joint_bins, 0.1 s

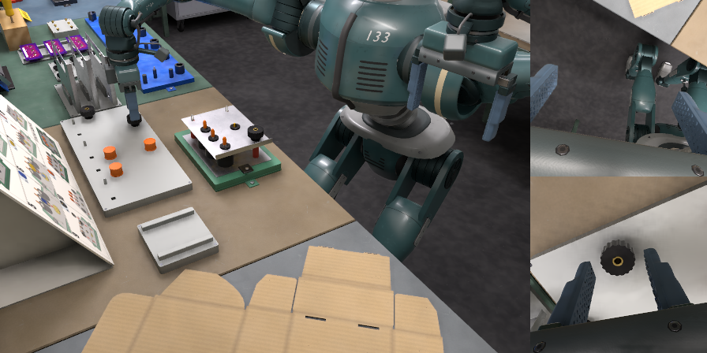R joints 113 71 -110 104 -83 90 -124, 427 -378 61, 0 0 -100, 42 91 0, 48. L joints 156 66 -115 111 -52 115 -133, 308 319 284, 0 0 -100, 0 -100 0, 110. Torso joints 254. Base. Camera 958 595 657, -57 -57 -60, -71 70 0

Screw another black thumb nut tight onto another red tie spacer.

126 128 127 128 127 126 127 111 128 128 128 128 128 128 128 255 128 128 128 128
